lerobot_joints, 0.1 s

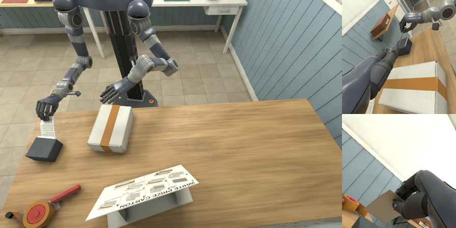R joints 23 12 -27 85 10 6 -7, 651 -189 981, 91 2 -42, 42 7 91, 0, tips 15 42 123, 21 53 124, 4 52 125, -12 49 121, -27 50 109. L joints 54 53 -52 101 77 -84 -27, 494 172 1034, 13 -18 -98, -55 81 -22, 27, tips 55 -104 74, 27 -143 97, 5 -150 106, -18 -145 98, -40 -124 84. Torso joints 592. Base. Camera 1025 484 1745, -54 -4 -84, -12 99 3
{"right_j1.pos": 23.3, "right_j2.pos": 12.3, "right_j3.pos": -26.9, "right_j4.pos": 85.1, "right_j5.pos": 9.8, "right_j6.pos": 6.2, "right_j7.pos": -7.3, "right_grip.pos": 0, "right_thumb_x.pos": 15.2, "right_thumb_y.pos": 42.0, "right_thumb_z.pos": 123.2, "right_index_x.pos": 20.6, "right_index_y.pos": 53.2, "right_index_z.pos": 124.4, "right_middle_x.pos": 3.8, "right_middle_y.pos": 52.4, "right_middle_z.pos": 125.2, "right_ring_x.pos": -12.5, "right_ring_y.pos": 49.2, "right_ring_z.pos": 120.9, "right_little_x.pos": -27.3, "right_little_y.pos": 50.4, "right_little_z.pos": 109.3, "left_j1.pos": 53.6, "left_j2.pos": 52.8, "left_j3.pos": -51.5, "left_j4.pos": 101.4, "left_j5.pos": 77.1, "left_j6.pos": -83.8, "left_j7.pos": -27.2, "left_grip.pos": 29, "left_thumb_x.pos": 55.3, "left_thumb_y.pos": -104.1, "left_thumb_z.pos": 74.1, "left_index_x.pos": 26.8, "left_index_y.pos": -143.0, "left_index_z.pos": 96.8, "left_middle_x.pos": 4.6, "left_middle_y.pos": -149.9, "left_middle_z.pos": 106.4, "left_ring_x.pos": -17.8, "left_ring_y.pos": -144.7, "left_ring_z.pos": 97.7, "left_little_x.pos": -40.4, "left_little_y.pos": -124.2, "left_little_z.pos": 83.9, "t1.pos": 591.5, "forward.pos": 0.0, "left.pos": 0.0, "turn_left.pos": 0.0}

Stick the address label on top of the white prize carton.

{"right_j1.pos": 7.9, "right_j2.pos": 10.4, "right_j3.pos": -12.2, "right_j4.pos": 87.4, "right_j5.pos": 15.1, "right_j6.pos": 4.8, "right_j7.pos": -16.2, "right_grip.pos": 0, "right_thumb_x.pos": 16.2, "right_thumb_y.pos": 52.8, "right_thumb_z.pos": 119.6, "right_index_x.pos": 20.2, "right_index_y.pos": 46.0, "right_index_z.pos": 121.3, "right_middle_x.pos": 4.3, "right_middle_y.pos": 48.9, "right_middle_z.pos": 123.4, "right_ring_x.pos": -12.4, "right_ring_y.pos": 49.0, "right_ring_z.pos": 120.8, "right_little_x.pos": -27.3, "right_little_y.pos": 50.3, "right_little_z.pos": 109.3, "left_j1.pos": 52.5, "left_j2.pos": 53.5, "left_j3.pos": -51.3, "left_j4.pos": 97.2, "left_j5.pos": 78.3, "left_j6.pos": -83.7, "left_j7.pos": -31.1, "left_grip.pos": 29, "left_thumb_x.pos": 55.4, "left_thumb_y.pos": -104.1, "left_thumb_z.pos": 74.0, "left_index_x.pos": 26.9, "left_index_y.pos": -142.5, "left_index_z.pos": 97.6, "left_middle_x.pos": 4.6, "left_middle_y.pos": -153.2, "left_middle_z.pos": 102.2, "left_ring_x.pos": -17.8, "left_ring_y.pos": -144.3, "left_ring_z.pos": 97.7, "left_little_x.pos": -40.4, "left_little_y.pos": -124.4, "left_little_z.pos": 83.9, "t1.pos": 591.5, "forward.pos": 0.0, "left.pos": 0.0, "turn_left.pos": 0.0}
